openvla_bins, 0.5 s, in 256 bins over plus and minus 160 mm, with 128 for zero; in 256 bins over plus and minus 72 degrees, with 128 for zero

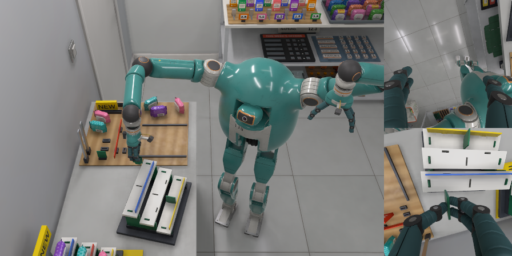R -239 123 1664, 0 76 64, -17 63 -75, 0, tips 0 -8 144, 12 7 146, -12 7 146. L 510 -23 1417, 1 69 73, -93 -27 27, 126, tips 0 75 145, 12 -74 147, -12 -74 147. Base. Camera 1543, -1 -69 -73

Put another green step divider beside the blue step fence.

180 185 83 129 131 131 0 128 128 128 128 128 128 128 128 128 128 128 128 128 128 128 255 128 128 128 128 128 128 128 128 128 128 128 128
